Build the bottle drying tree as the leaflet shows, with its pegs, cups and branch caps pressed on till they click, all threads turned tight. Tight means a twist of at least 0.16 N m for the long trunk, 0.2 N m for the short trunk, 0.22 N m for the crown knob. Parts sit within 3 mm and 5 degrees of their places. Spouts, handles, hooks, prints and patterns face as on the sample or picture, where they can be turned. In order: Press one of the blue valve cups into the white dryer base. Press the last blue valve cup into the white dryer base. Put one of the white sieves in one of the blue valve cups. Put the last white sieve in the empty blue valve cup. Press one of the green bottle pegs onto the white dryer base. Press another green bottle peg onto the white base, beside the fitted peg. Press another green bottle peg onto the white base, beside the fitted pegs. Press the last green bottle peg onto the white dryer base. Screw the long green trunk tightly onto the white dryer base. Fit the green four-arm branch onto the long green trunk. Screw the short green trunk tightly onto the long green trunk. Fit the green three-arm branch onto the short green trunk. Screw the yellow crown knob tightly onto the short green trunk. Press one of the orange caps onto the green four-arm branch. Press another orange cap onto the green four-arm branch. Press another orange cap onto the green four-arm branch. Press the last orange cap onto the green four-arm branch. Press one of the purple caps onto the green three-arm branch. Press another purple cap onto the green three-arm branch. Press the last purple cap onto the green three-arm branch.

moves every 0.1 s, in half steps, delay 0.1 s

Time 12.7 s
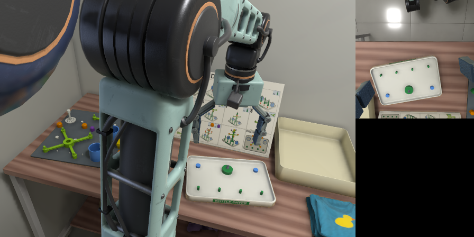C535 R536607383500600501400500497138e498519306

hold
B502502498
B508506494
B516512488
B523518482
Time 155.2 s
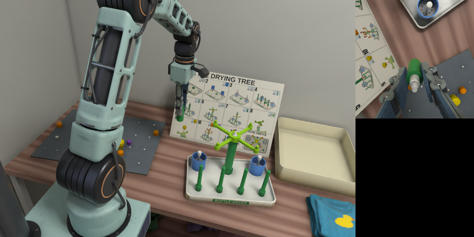C535 R514631459500600501469501405024e479526386

R571448444498462501500
R572450446498462501500
R572452446500464500500
R574462445499462498500
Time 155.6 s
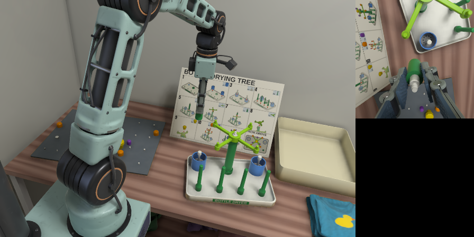C535 R530620447500600501497501400024e482524379

R574480445499462498500
R567494449500466500500
R559500454498470501500
R549504462499474498500
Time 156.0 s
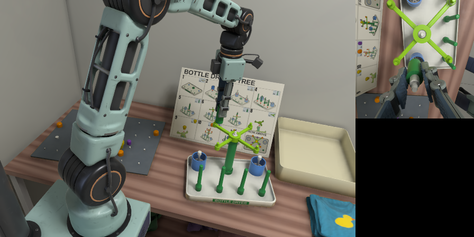C535 R545617435499600500523500403024e486524375

R539508472499480498500
R524508481500488500500
R509504492500494500500
hold
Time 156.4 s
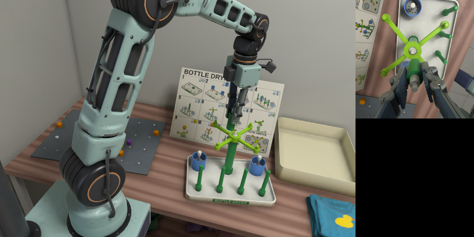C535 R551618431500600500533500406024e488525375

hold
hold
R520510507
R538520513
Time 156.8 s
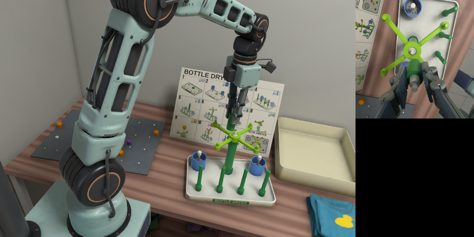C535 R552619431500600500533500406024e489525376

R528524509
R508518502502500499500
R497514499
R500512500
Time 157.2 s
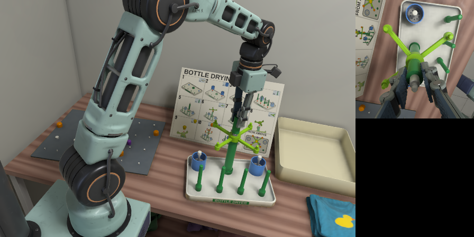C535 R556623432500600501533501406025e492527378

R498510501
hold
hold
R500508500500516500500
R501506502500538500500
